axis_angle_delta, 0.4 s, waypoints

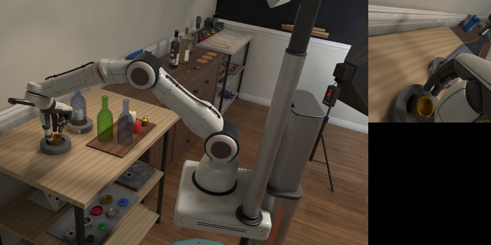R 768 -173 75, 0 -1 -100, 7 -100 1, 56, tips 22 30 176, 33 108 178, 9 107 178, -14 57 92, -30 56 83. Base. Camera 154 960 864, 4 -87 -49, -99 -11 11

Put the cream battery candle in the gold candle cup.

position: -4.9 -5.1 13.6; rotation: 0.34 -0.80 0.49 18.9; thumb: 0.0 -0.2 0.0; index: 0.0 -0.3 0.0; middle: 0.0 -0.2 0.0; ring: 0.0 0.0 0.1; little: 0.0 0.0 0.2
